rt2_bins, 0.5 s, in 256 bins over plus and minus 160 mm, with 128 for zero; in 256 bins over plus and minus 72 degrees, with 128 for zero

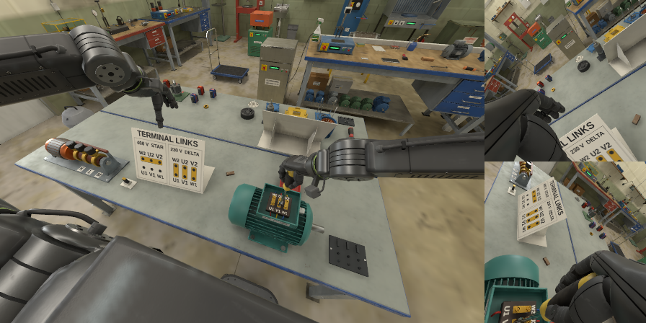R 420 -14 396, 0 -1 -100, 58 81 -1, 19, tips 17 23 104, 19 52 105, 4 56 105, -11 46 100, -23 50 92. L 442 372 527, 0 0 -100, -98 -21 0, 81, tips 13 10 103, 18 -89 104, 3 -90 105, -11 -90 102, -24 -88 86. Base. Camera 124 29 803, 61 21 -76, 33 -94 0

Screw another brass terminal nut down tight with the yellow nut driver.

0 132 129 129 128 128 29 243 128 128 128 128 128 128 128 128 128 128 128 128 128 128 128 128 127 128 128 128 128 0 128 128 128 128 128 128 128 128 128 128 128 128 128 128 128 128 128 128
